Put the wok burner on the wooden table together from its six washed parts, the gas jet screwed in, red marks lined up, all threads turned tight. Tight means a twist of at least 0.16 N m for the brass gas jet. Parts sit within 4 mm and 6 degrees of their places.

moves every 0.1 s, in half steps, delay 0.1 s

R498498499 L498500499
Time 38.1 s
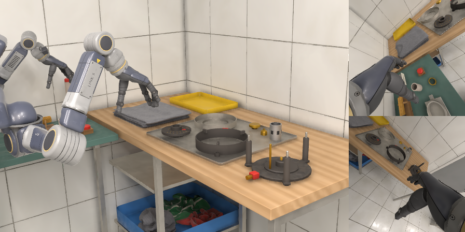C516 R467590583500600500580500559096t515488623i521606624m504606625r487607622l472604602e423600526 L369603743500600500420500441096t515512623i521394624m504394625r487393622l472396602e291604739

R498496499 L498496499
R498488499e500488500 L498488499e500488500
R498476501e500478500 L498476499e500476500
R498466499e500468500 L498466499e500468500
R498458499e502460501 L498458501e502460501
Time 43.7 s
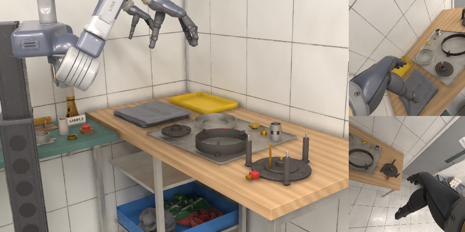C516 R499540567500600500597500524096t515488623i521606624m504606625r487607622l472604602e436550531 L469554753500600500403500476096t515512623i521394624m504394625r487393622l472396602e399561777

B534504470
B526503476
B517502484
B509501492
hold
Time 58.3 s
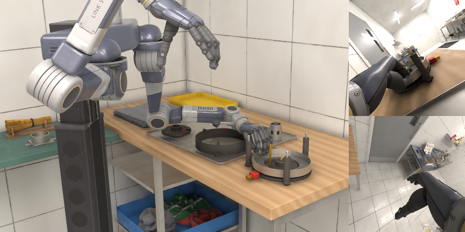C516 R505540484500600500597500475096t515488623i521606624m504606625r487607622l472604602e433550483 L574652633522576439462564566000t515460624i521446627m504450625r488448622l472442608e479630692

L499506502496500495500
L499510502
L498510501
L498508501
hold
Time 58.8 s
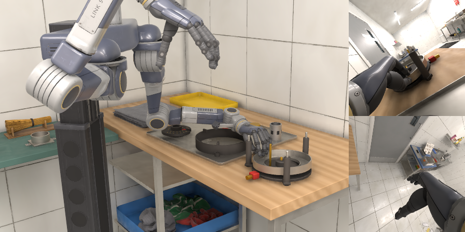C516 R505540484500600500597500475096t515488623i521606624m504606625r487607622l472604602e434550483 L574654634524575438463566565000t516460624i521447626m504450625r488449621l472442608e479631691

hold
hold
L499494496504500499500
L498490494508500500500
L498490494506500498500
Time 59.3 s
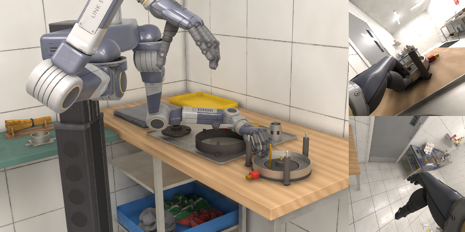C516 R505540484500600500597500475096t515488623i521606624m504606625r487607622l472604602e434550483 L574654634523577440462564567000t515461624i521447626m504450625r488448622l472442608e479631691

L500496494504500499500e505492511
L501504496e505494509
L499510496e501502498
Le500504494
L501506496t500468483i497529484
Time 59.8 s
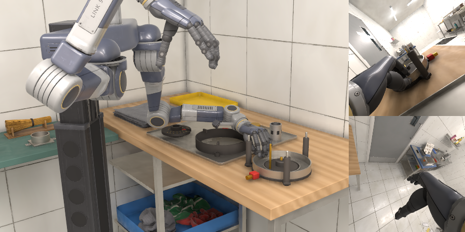C516 R505540485500600500597500475096t515488623i521606624m504606625r487607622l472604602e434550483 L574654634523579444462560570000t516460624i521447626m504450625r488449621l472442608e480629694

hold
hold
L500498500
hold
hold
hold
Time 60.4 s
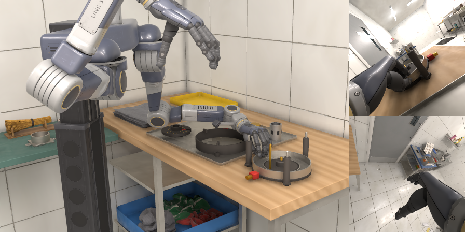C516 R505540484500600500597500475096t515488623i521606624m504606625r487607622l472604602e434550483 L574654633522580444462560570000t516461624i521448626m504451625r488449621l472442608e480629694

L498496501
hold
hold
Lt499467484i497528485m502511493r500503499
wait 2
Lr501504498
hold
L498500501500500500500t499473487i498523488m503510494
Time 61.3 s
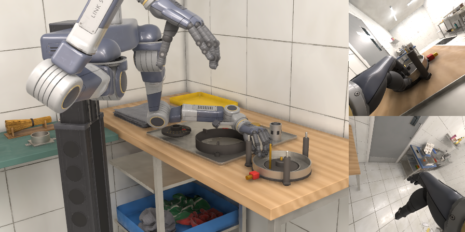C516 R505540484500600500597500475096t515488623i521606624m504606625r487607622l472604602e433550483 L574654633523579444462560570000t516461624i521448626m502451625r487449622l472442608e480629694

Lt499489496i499509496m501503498r500501500
Lt500501500i500499500m500499500r500499500l500499500
Lt500502500i500498500m500498500r500498500l500498500
Lt500503500i500497500m500497499r500497500l500496500
Lt500504500i500497500m499496500r500496500l500495500
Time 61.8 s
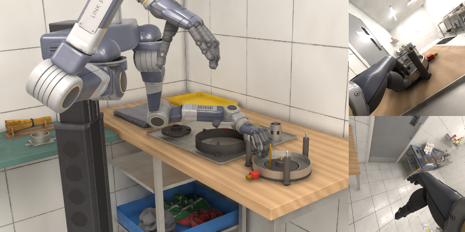C516 R505540484500600500597500475096t515488623i521606624m504606625r487607622l472604602e433550483 L574654633522580444462560570002t516463624i521445626m502449625r487447622l472440608e480629694

Lt500510500i500487500m499488500r500491500l500490500
Lt499511500i500491499m501490500r500493500l500493501
Lt499505500i500495499m501492500l500498501
Lt500499500r500496500l500502500
Lm502499501
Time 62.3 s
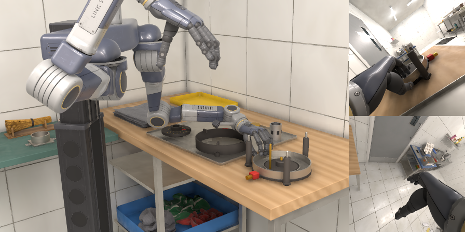C516 R505540484500600500597500475096t515488623i521606624m504606625r487607622l472604602e433550483 L574654633522580444462560570022t515473624i521435625m502437625r487438622l472432609e480629694

Ll500501500
hold
hold
L500488500
L501474498
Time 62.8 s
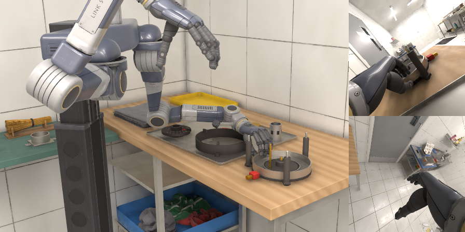C516 R505540484500600500597500475096t515488623i521606624m504606625r487607622l472604602e433550483 L574654633522580444462560570020t515471624i521436625m504436626r487435622l473433609e480629694

L499456498
L498438499
L498424501e511480530
L498418501e516474535
L498424501e517476530
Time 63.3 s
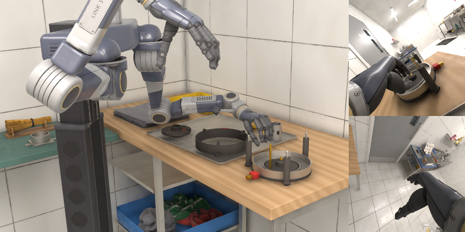C516 R505540484500600500597500475096t515488623i521606624m504606625r487607622l472604602e433550483 L574639633522580444462560570020t515471624i521436625m504436626r487435622l473433609e481626699

L498434501e515480525
L499450502
L499464502
L498480501
hold
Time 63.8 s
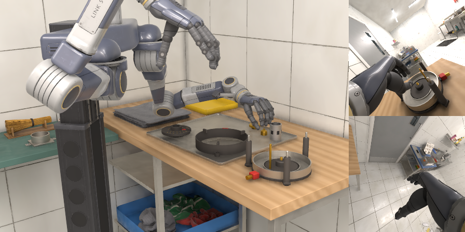C516 R505540484500600500597500475096t515488623i521606624m504606625r487607622l472604602e433550483 L574624633522580444462560570020t515471624i521436625m504436626r487435622l473433609e485621705

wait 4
L499500502
hold
hold
hold
Lt499504501i501494501m500497500r500501499
Lt499516503i501481503m500487502r501511493l501505498
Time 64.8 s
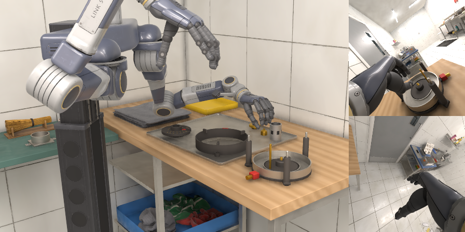C516 R505540484500600500597500475096t515488623i521606624m504606625r487607622l472604602e433550483 L574624633522580444462560570020t515471624i521436625m504436626r487435622l473433609e485621705

Lt500531501i502471501m501472502r502525473l505519488
Lt501535498i502466497m502466500r503522458l507528468
Lt501527496m502470497r501511458l505522459
Lt500514497m502483498r500500475l501507468
Lm501493499r500499487l500500484
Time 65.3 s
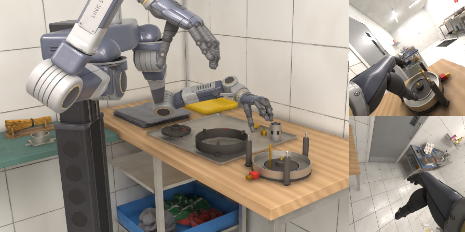C516 R505540484500600500597500475096t515488623i521606624m504606625r487607622l472604602e433550483 L574624633522580444462560570096t515509624i523396624m506397626r490460575l479463572e485621705

Ll500498494
Lr500500498l500499497
L499500504502498499500t500492502i500507502m500504500r500500498l500500497
L502500516504494501500t500488501i500517501m500512499r500500499
L505498532507488502500t500489501m500511500
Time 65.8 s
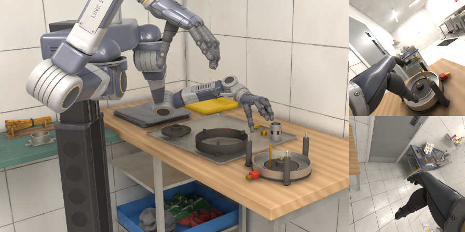C516 R505540484500600500597500475096t515488623i521606624m504606625r487607622l472604602e433550483 L574624634523580445461560570096t515508624i523398625m507396626r490460567l478461561e485621705

L510498549510480505500t500489500i500511500m500512500e488482522
L513498561512476507500t500489500i500511500m500512500
L518496570515472508500t500489500i500512500m500512500
L519496576515468510500t500489500i500511500m500512500
L521496579516468512500t500490500i500505500m500512500e491464534
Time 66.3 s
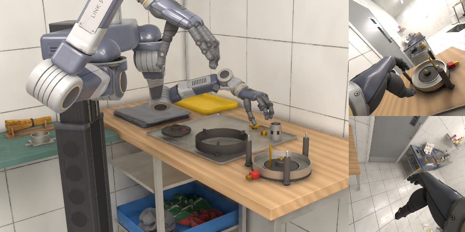C516 R505540484500600500597500475096t515488623i521606624m504606625r487607622l472604602e433550483 L578624649528587460443549566057t515490625i523421625m506416625r490460566l478461560e482616711

L521498579516468514500t500491500i500504500m500505500e497460534
L521498579515468515500t500497500i500502500m500504500e501462531
L521498579514468513500t500497500m500502500e504462528
L521498579513468515500t500497499i500503499m500504499r500500499l501500499
L523498579511468516500t500499500i501500500m500501500r501500500
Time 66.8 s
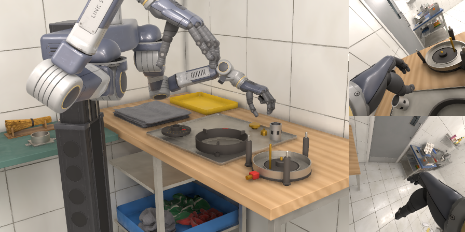C516 R505540484500600500597500475096t515488623i521606624m504606625r487607622l472604602e434550483 L584624672525595481419531550040t515481625i523426625m506426625r490460566l478461560e481606719

L522498577511468518500i500499500r501500500
L523498579511468518500r500500501e522460519
L523498579509468516500r499500500e524458518
L523504579507468517500e527462513
L523520579507468519500e529470508
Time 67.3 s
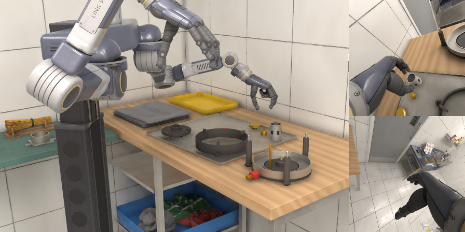C516 R505540484500600500597500475096t515488623i521606624m504606625r487607622l472604602e434550483 L590624694512599495404513525040t515481625i523426625m506426625r490460566l479461559e486596724

L521536573507470519500
L515554552504478513500
L507564531502488506500
L500556515501494502500
L499538504
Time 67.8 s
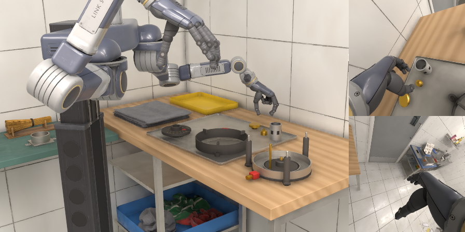C516 R505540484500600500597500475096t515488623i521606624m504606625r487607622l472604602e433550483 L594637709500600499400500505040t515481625i523426625m506426625r490460566l479461559e491594724

L498518501502500499500
L498506499
hold
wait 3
L498496501
hold
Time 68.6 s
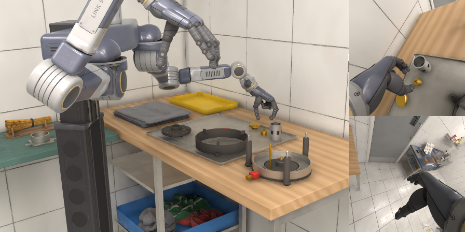C516 R505540484500600500597500475096t515488623i521606624m504606625r487607622l472604602e433550483 L594641709500600500400500504040t515481625i523426625m506426625r490460566l479461559e491597723

hold
L498498499
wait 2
L498514501e498500501
L496530501
L495544504
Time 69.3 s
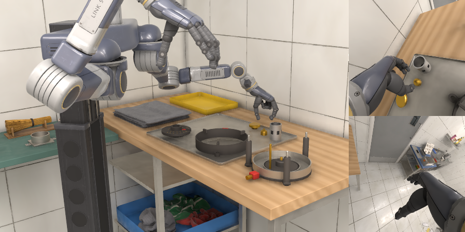C516 R505540484500600500597500475096t515488623i521606624m504606625r487607622l472604602e433550483 L594642709500600500400500504040t515481625i523426625m506426625r490460566l479461559e491597723

L495550504
L494546502
L496540501
L498534501
L498526499
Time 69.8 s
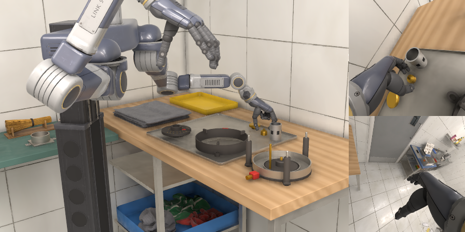C516 R505540484500600500597500475096t515488623i521606624m504606625r487607622l472604602e434550483 L593654710500600500400500504040t515481625i523426625m506426625r490460566l479461559e490603720

L498514501
hold
hold
Lt500495500i500504500m500504500
Lt500489500i500511500m500511500
Lt501489498i500504500m500505499r500500499
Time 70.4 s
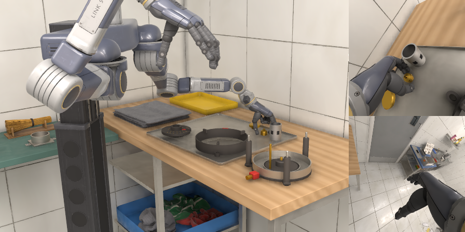C516 R505540484500600500597500475096t515488623i521606624m504606625r487607622l472604602e433550483 L593658710500600500400500504038t515480625i523427625m506427625r490460566l479461559e489604719

Lt502475493i499511497m499511496r500500497l500499498
Lt503468487i498514495m499515493l501500497
Lt503468486i498517494m499518492r500500497l501500497
Lt503468485i498517494m500519492r500500497l501500498
Li498518494m500519492r500500497l500500498
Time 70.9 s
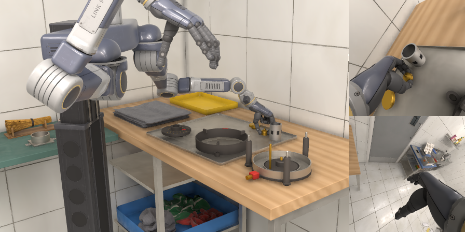C516 R505540484500600500597500475096t515488623i521606624m504606625r487607622l472604602e434550483 L593658710500600500400500504019t516468623i523434625m506434625r490460563l479461557e489604719

Lt502470486i498517494r500500497l500500498
Lt502472488i497515495m499518493r500499497l500500498
Lt502474490i497513496m499516494r500499497l500499498
L498494501t502478492i497511497m499514495l500499498e501492504
L498478501t501480493i498511497m500513495r500499498e500486508
